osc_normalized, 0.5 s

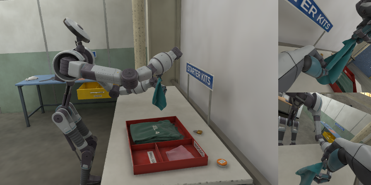R 749 -32 1171, -12 14 -98, -63 75 18, 0, tips 19 56 150, 30 68 153, 6 68 153. L 741 6 994, -41 -85 -33, -90 43 0, 0, tips 21 -50 154, 31 -64 155, 6 -62 153. Base. Camera 533 -1687 1539, 2 96 -29, 100 -3 -4

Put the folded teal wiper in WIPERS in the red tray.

[-0.023, -0.016, -0.031, -0.020, -0.013, -0.075, 1.00, 0.000, 0.000, 0.000, 0.000, 0.000, 0.000, 0.000, 0.000, 0.000, -0.018, 0.086, 0.008, 0.114, -0.042, 0.032, 1.00, 0.000, 0.000, 0.000, 0.000, 0.000, 0.000, 0.000, 0.000, 0.000, 0.000, 0.000, 0.000]
